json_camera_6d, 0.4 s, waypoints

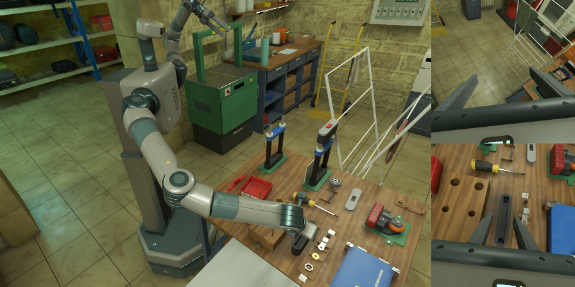R 327 323 929, 43 42 80, 75 32 -57, 50. L 56 -671 1497, 79 52 32, 24 21 -95, 128. Base. Camera 1709, -7 -83 -56
{"right": {"position": [0.327, 0.323, 0.929], "rotation": [0.499, -0.849, 0.173, 0.751, 0.325, -0.575], "gripper": 0.050}, "left": {"position": [0.056, -0.671, 1.497], "rotation": [0.562, -0.826, -0.040, 0.242, 0.210, -0.947], "gripper": 0.128}, "base": [0.000, 0.000, 0.000]}

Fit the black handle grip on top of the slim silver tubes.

{"right": {"position": [0.332, 0.367, 0.955], "rotation": [0.503, -0.846, 0.175, 0.745, 0.323, -0.584], "gripper": 0.050}, "left": {"position": [0.056, -0.671, 1.496], "rotation": [0.563, -0.826, -0.039, 0.242, 0.209, -0.947], "gripper": 0.128}, "base": [0.000, 0.000, 0.000]}
